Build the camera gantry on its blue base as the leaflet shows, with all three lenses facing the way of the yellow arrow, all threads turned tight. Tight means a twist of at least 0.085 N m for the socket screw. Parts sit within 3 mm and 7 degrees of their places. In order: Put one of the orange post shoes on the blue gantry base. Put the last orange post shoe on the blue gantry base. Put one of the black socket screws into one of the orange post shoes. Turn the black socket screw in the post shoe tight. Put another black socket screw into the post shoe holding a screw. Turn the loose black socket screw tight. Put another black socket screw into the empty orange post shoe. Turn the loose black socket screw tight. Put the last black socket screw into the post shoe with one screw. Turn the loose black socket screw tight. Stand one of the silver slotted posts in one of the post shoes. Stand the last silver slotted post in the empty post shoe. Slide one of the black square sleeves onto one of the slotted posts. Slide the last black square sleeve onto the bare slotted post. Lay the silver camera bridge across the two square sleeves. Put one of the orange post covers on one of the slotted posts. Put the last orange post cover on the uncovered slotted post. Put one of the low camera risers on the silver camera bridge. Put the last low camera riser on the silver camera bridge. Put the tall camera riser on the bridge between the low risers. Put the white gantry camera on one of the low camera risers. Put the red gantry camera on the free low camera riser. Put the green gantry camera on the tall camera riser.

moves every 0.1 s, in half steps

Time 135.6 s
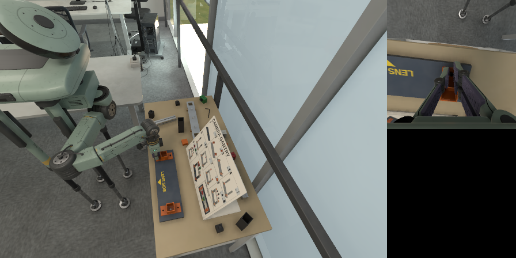C549 R455726391500600500473500596009e378670343

R500498500500518500510
R500498497500458500504
R501498494500408500500e500512500
R504500495500386500500
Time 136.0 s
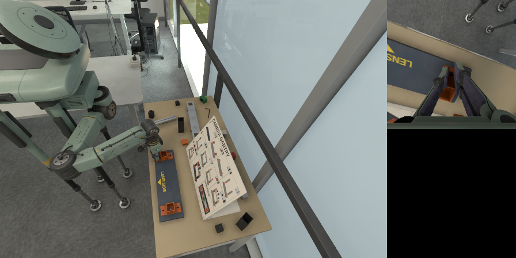C549 R455726390500600500437500577013e378671343

R504500495500398500487
R502500499500482500500e503500500
R498500504500570500500
R496500505500606500500e498480501
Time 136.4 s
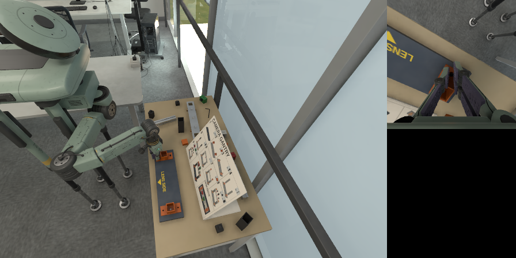C549 R455726390500600500441500581008e378672343

R497500507500606500500
R499500506500568500500
R501500502500520500510
R503500498500456500504
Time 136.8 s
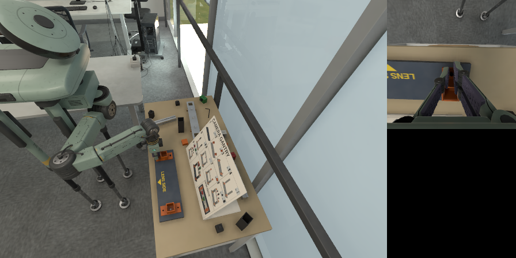C549 R455726391500600499472501596011e378669343

R504500495500408500500e499514498
R503500493500388500500
R504500495500398500488e502512499
R502500499500480500500
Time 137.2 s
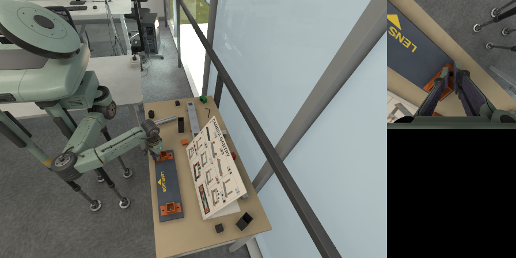C549 R455726390500600500417500555009e378673343

R497500502500568500500
R496500505500608500500e496482501
R496500505500608500500
R498500504500570500500
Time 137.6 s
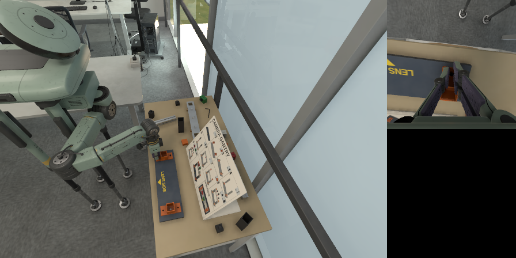C549 R455726391500600500473500596008e378670343

R500500500500520500510
R500500497500458500504e500502500
R502500496500408500500
R504502495500388500500
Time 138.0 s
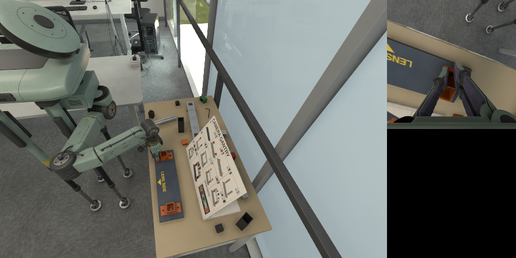C549 R455726390500600500437500578013e378671343

R504500495498400501488e507512500
R502500499500478500500
R498500504500566500500e500486500
R496500505500608500500
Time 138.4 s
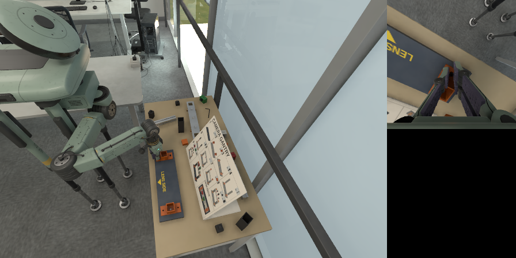C549 R455726390500600500440500580009e378672343

R497498507500606500500e498478501
R498498504500570500500
R500498500500520500510
R500498497500458500504
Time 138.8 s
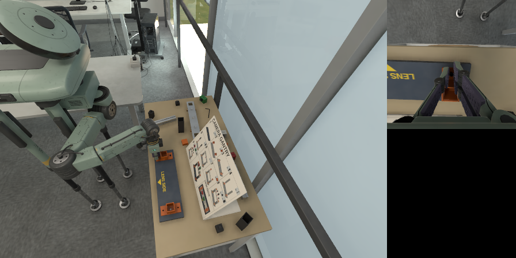C549 R455726391500600499472501596010e378669343

R504498495500408500500e500516497
R504502495500386500500
R504502495500400500487e502514499
R502500499500480500500
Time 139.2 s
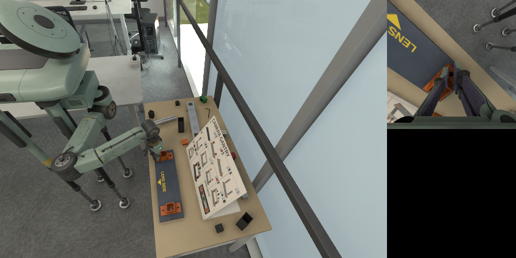C549 R455726390500600500417500556009e378673343

R497498502500568500500
R496500505500606500500e498482501
R497500507500608500500
R498500504500568500500
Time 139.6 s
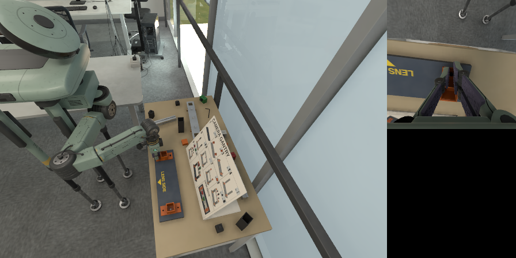C549 R455726391500600499473501596008e378670343

R500500500500518500510
R500500497500458500504e500504500
R504500495500408500500
R504500495500386500500e502516499
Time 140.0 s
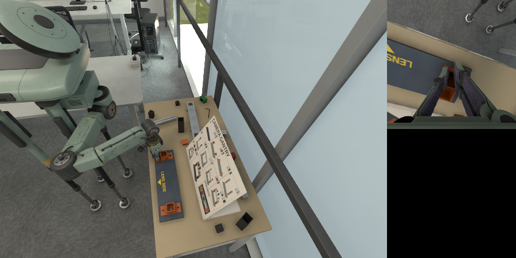C549 R455726390500600500437500578012e378671343

R504500495500398500488
R502500499500480500500
R498500504500568500500e497490500
R496500505500608500500
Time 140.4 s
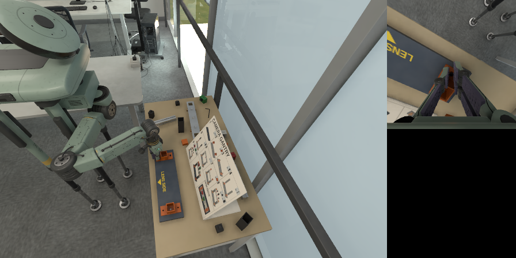C549 R455726390500600500441500581009e378672343

R497500507500604500500e498478501
R498500504500568500500
R500500500500518500510
R500500497500458500504
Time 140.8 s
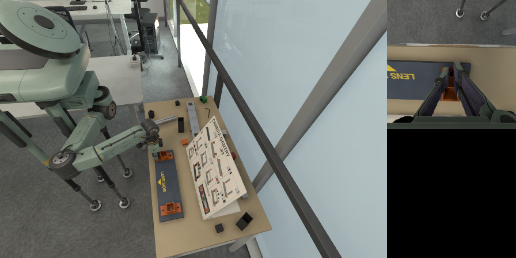C549 R455726391500600499472501596011e378669343

R504500495500408500500
R504500495500388500500e503516498
R504500495500400500487
R502500499500482500500
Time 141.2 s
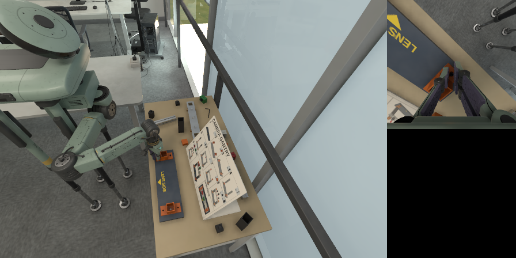C549 R455726390500600500417500555010e378673343

R498500504500568500500e500488500
R496500505500608500500
R497500507500606500500e498478501
R498500504500568500500
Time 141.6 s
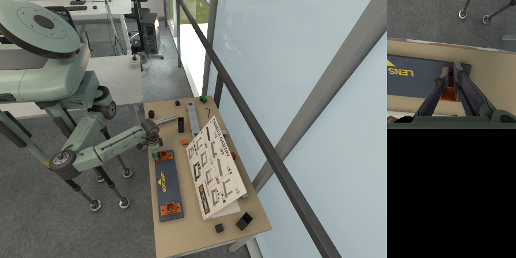C549 R455726391500600500473500596009e378670343

R501500502500524500510
R502500499500490500504
R500500497500470500500
R499500498500462500500
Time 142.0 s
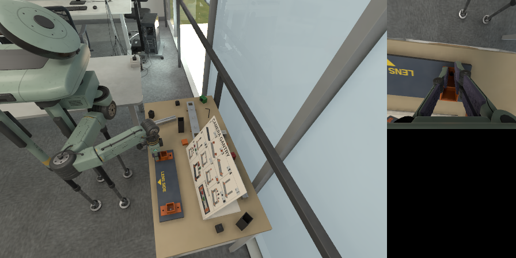C549 R455726391500600500464500593013e378670343

R500500497500460500500
R500500497500462500500
R502500499500456500500e502502499
R503500498500428500500
